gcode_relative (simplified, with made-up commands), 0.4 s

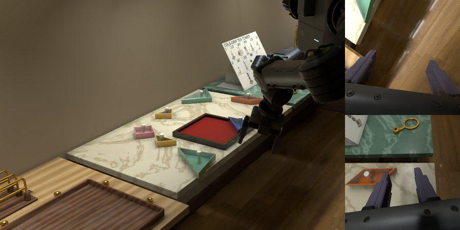R 26 -672 140, -38 -67 -64, -87 49 0, 44. L 280 133 199, 15 -35 -93, -92 30 -26, 94. Base. Camera 591 1323 770, -4 -93 -36, -100 6 -4

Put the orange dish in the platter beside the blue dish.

T1 G91 G1 X37.6 Y-54.7 Z-15.5 A-1.2 B0.7 C4.6 S44.0
